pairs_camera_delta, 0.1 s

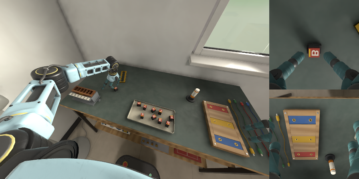R 440 156 276, 0 67 74, -95 -22 20, 112, tips 19 -66 131, 19 66 131, -19 66 131, -19 -66 131. L -175 -42 740, -16 55 82, 65 -57 51, 112, tips 19 92 115, 19 -92 115, -19 -24 131, -19 24 132. Base. Head 17 48. Camera 1362, 0 -67 -74

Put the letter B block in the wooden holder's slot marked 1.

R: position x=+0 y=+0 z=+0 | L: position x=+1 y=+8 z=+7 rotation rx=+0.0 ry=+0.0 rz=+0.0 thumb thumb_x=+0 thumb_y=+0 thumb_z=+0 index index_x=+0 index_y=+0 index_z=+0 middle middle_x=+0 middle_y=+0 middle_z=+0 ring ring_x=+0 ring_y=+1 ring_z=+1
